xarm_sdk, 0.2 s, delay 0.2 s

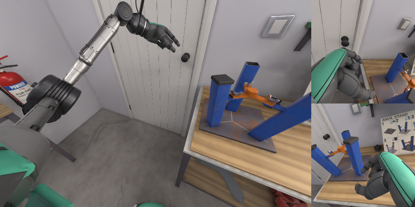R 339 -388 250, 27 77 -58, 96 -24 12, 18, tips 15 24 124, 15 70 125, 6 44 74, -10 40 66, -21 39 59. L 642 136 366, 0 -77 -64, -100 1 -1, 51, tips 15 -2 125, 15 -92 126, 6 -44 74, -10 -40 66, -22 -39 59. Base. Head 21 32. Camera 153 34 473, 70 30 -65, 35 -93 -6
right.set_servo_cartesian([339.3, -387.6, 250.2, 168.0, -53.6, 85.6])
right.set_gripper_position(156)
right.move_thumb(15.0, 24.3, 124.1)
right.move_index(15.5, 70.2, 125.5)
right.move_middle(6.2, 43.7, 73.9)
right.move_ring(-9.6, 40.1, 66.1)
right.move_little(-21.4, 38.7, 59.4)
left.set_servo_cartesian([641.8, 135.9, 366.0, -179.4, -50.4, -90.9])
left.set_gripper_position(450)
left.move_thumb(15.4, -2.0, 124.6)
left.move_index(15.0, -91.7, 125.6)
left.move_middle(6.4, -44.0, 74.4)
left.move_ring(-10.3, -40.3, 65.6)
left.move_little(-21.6, -39.2, 59.4)
base.move(0.0, 0.0, 0.0)
head.move(21.0, 32.1)

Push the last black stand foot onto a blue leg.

right.set_servo_cartesian([339.2, -389.3, 249.5, 168.0, -53.7, 85.6])
right.move_thumb(14.9, 24.1, 124.1)
right.move_index(15.4, 70.2, 125.5)
right.move_middle(6.1, 44.2, 73.4)
right.move_ring(-9.7, 40.0, 66.2)
right.move_little(-21.2, 38.8, 59.4)
left.set_servo_cartesian([641.7, 133.8, 366.2, -179.4, -50.3, -90.9])
left.set_gripper_position(453)
left.move_thumb(15.4, -1.7, 124.6)
left.move_index(15.1, -91.9, 125.6)
left.move_middle(6.4, -44.0, 74.6)
left.move_ring(-10.4, -40.3, 65.3)
left.move_little(-21.3, -39.2, 59.5)
base.move(4.2, 13.3, -1.3)
